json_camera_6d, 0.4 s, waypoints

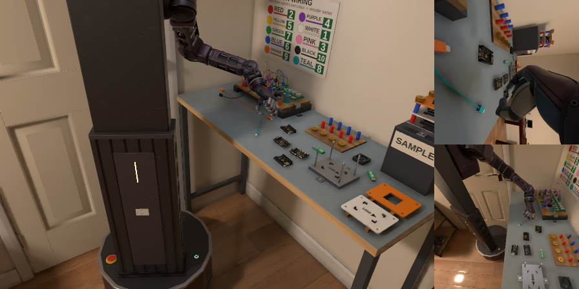R 187 -109 1273, -21 97 -9, 89 15 -42, 12, tips 15 22 91, 14 56 92, 5 36 62, -8 34 55, -18 33 50. Base. Camera 1446, 1 -85 -53
{"arm": {"position": [0.187, -0.109, 1.273], "rotation": [0.397, 0.172, 0.902, 0.893, 0.154, -0.422], "gripper": 0.012, "thumb": [0.015, 0.022, 0.091], "index": [0.014, 0.056, 0.092], "middle": [0.005, 0.036, 0.062], "ring": [-0.008, 0.034, 0.055], "little": [-0.018, 0.033, 0.050]}, "base": [0.000, 0.000, 0.000]}

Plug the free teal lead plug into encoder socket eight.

{"arm": {"position": [0.155, -0.071, 1.268], "rotation": [0.307, 0.361, 0.881, 0.870, 0.269, -0.413], "gripper": 0.012, "thumb": [0.015, 0.022, 0.091], "index": [0.014, 0.056, 0.092], "middle": [0.005, 0.037, 0.061], "ring": [-0.008, 0.034, 0.054], "little": [-0.017, 0.033, 0.050]}, "base": [0.000, 0.000, 0.000]}
